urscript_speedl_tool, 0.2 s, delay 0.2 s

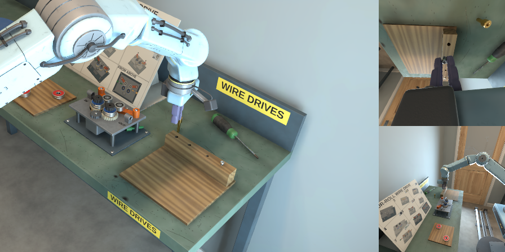R 50 592 846, 0 100 0, 41 0 91, 9. Base. Camera 707, 8 59 81, 99 -14 0

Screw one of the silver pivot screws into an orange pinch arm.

speedl(in_tool([0.189, 0.077, 0.013, 0.00, 0.04, -0.94]), a=5)
rq_move(255)
set_base([0.000, 0.000, 0.00])
